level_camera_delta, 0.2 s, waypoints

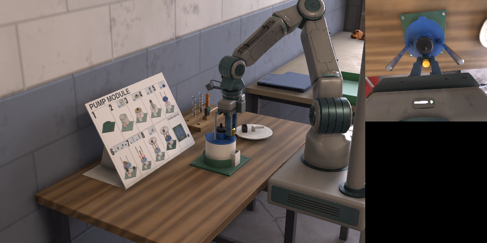R 160 675 1595, 1 100 1, 54 -1 84, 23. Base. Camera 808, 0 37 93, 100 1 0

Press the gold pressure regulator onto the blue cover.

R500506500500500500490 B500500500
